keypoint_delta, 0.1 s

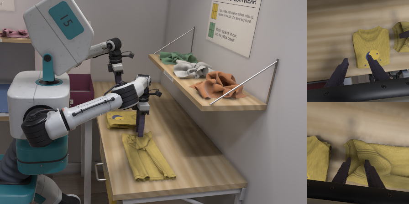R -6 668 1300, 1 100 -3, 26 -3 -97, 43. L -130 547 1517, 16 99 4, 26 0 -97, 60. Base. Camera 1504, 3 36 93, 100 -9 0

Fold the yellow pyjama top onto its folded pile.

R498507500500500497500498497 L500500500 B500500500
